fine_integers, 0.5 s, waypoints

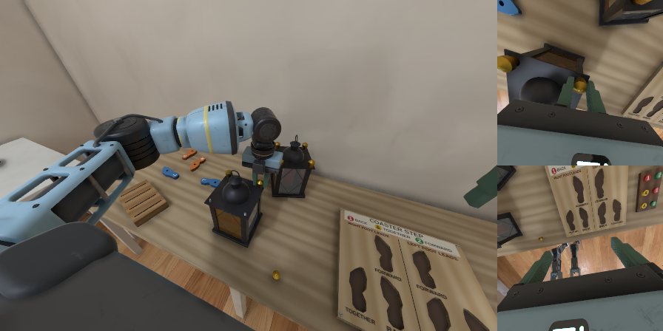R 437 -268 405, 0 0 -100, 0 -100 0, 110. L 544 148 189, 0 0 -100, 8 -100 0, 24. Base. Head 23 40. Camera 171 33 593, 70 30 -65, 39 -92 0
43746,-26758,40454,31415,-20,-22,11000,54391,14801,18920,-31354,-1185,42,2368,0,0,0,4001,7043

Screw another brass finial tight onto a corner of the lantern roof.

43757,-26778,40482,31420,-22,-17,11000,54378,14780,18909,-29016,11893,98,0,1,2,1,3997,7042
